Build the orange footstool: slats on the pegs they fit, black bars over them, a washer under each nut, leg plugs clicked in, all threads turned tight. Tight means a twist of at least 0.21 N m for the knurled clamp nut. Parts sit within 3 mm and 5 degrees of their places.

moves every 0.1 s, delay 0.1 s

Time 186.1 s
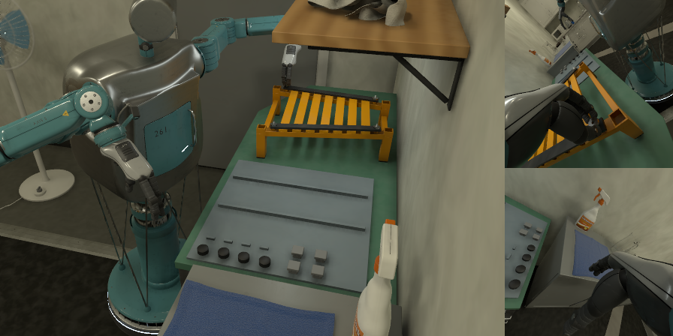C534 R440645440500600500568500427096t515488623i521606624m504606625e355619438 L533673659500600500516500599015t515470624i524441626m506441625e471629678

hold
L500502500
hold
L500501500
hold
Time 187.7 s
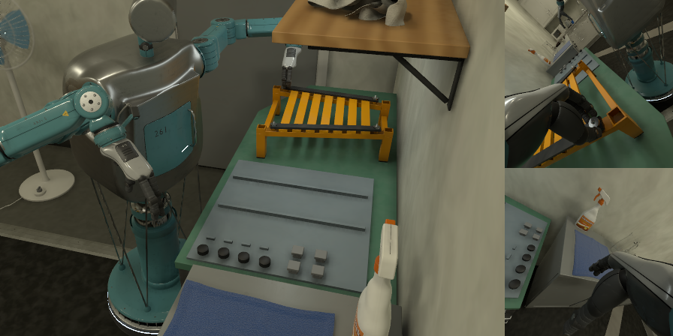C534 R439645440500600500568500427096t515488623i521606624m504606625e355619438 L533675659500600500516500599021t515474625i524436626m506439624e471629678

Lt500502500m501488501
hold
Lm501500500
Lm500503500
L500498500t500501500i500498500m500501500
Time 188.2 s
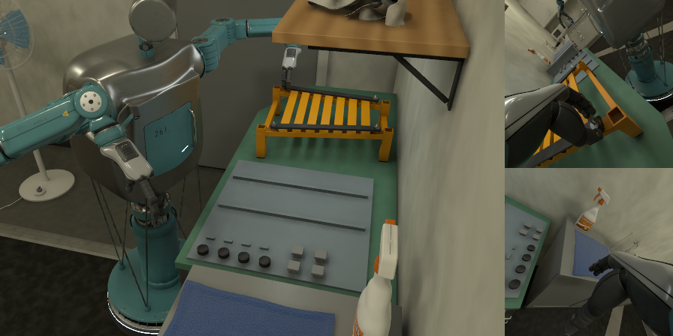C534 R439645440500600500568500427096t515488623i521606624m504606625e355619438 L533675659500600500516500599031t515476625i524431626m507429626e471629678

L500493500t500504500i500496500m500497500
L500487499
L498482493m500498500
L496481484
L494487473500499500500
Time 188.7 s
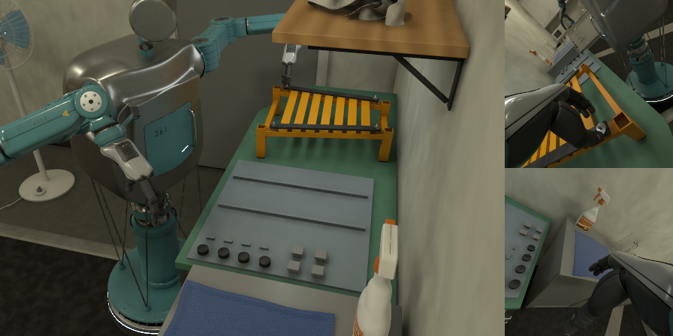C534 R440645440500600500568500427096t515488623i521606624m504606625e355619438 L532668656500600500516500599038t515480625i524427626m507427626e471628678

L493495464
L491499456500498500500
L490499450
L489499447499498500500e502503499
L489499446499498500500
